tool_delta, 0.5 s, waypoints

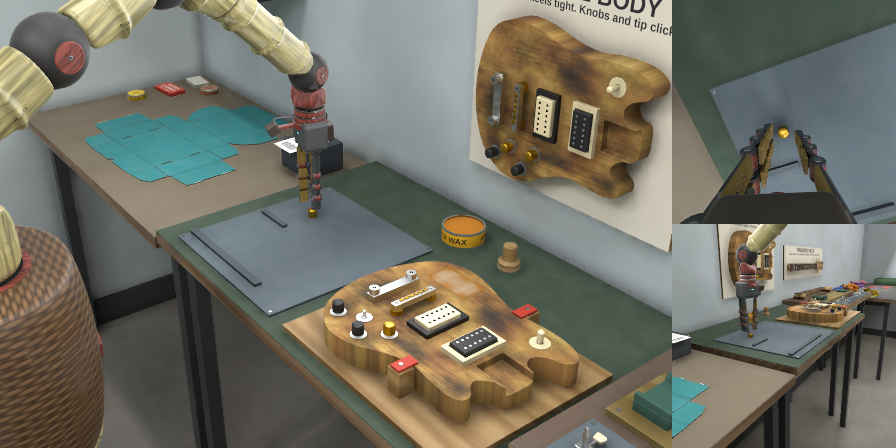R -68 819 1648, 0 100 0, 33 0 -95, 34. Base. Camera 1695, -1 47 88, 100 2 0

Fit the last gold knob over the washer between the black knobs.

R499500526500500500500 B500500500
